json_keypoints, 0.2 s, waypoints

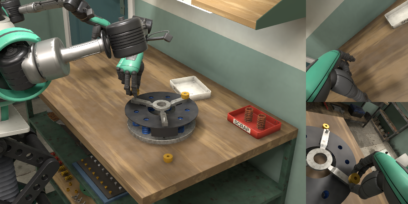R 425 -177 111, -2 -1 -100, -80 -60 2, 18, tips 15 29 124, 23 63 126, 6 61 125, -10 43 56, -22 42 51. L 485 155 146, 0 -1 -100, -100 0 0, 72, tips 16 13 123, 15 -106 124, 6 -43 74, -10 -40 66, -22 -39 59. Base. Camera -248 -1308 796, 48 73 -48, 83 -55 0
{"right": {"points": [426.5, -174.9, 230.8, 440.0, -165.2, 110.4, 409.4, -188.1, 111.2], "thumb": [14.7, 28.7, 124.4], "index": [23.4, 62.8, 126.3], "middle": [5.5, 61.1, 125.0], "ring": [-10.1, 42.6, 55.9], "little": [-21.9, 42.0, 50.6]}, "left": {"points": [484.8, 155.7, 266.3, 439.1, 154.9, 146.1, 531.2, 155.0, 146.5], "thumb": [15.6, 12.6, 122.6], "index": [15.3, -105.5, 123.8], "middle": [6.2, -43.5, 74.2], "ring": [-9.6, -40.3, 66.4], "little": [-21.7, -39.4, 59.3]}, "base": [0.0, 0.0, 0.000]}

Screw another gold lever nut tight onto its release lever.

{"right": {"points": [425.7, -174.9, 226.5, 433.4, -170.0, 106.2, 414.6, -183.7, 106.7], "thumb": [17.8, 48.7, 118.0], "index": [21.8, 48.5, 121.7], "middle": [5.5, 54.9, 122.7], "ring": [-10.2, 42.8, 55.6], "little": [-21.3, 41.1, 52.2]}, "left": {"points": [485.1, 156.5, 266.5, 439.5, 155.2, 146.5, 531.0, 155.2, 146.6], "thumb": [15.6, 12.5, 122.6], "index": [15.7, -105.9, 123.5], "middle": [6.2, -43.5, 74.3], "ring": [-9.7, -40.4, 65.1], "little": [-21.5, -39.4, 58.7]}, "base": [0.0, 0.1, 0.000]}
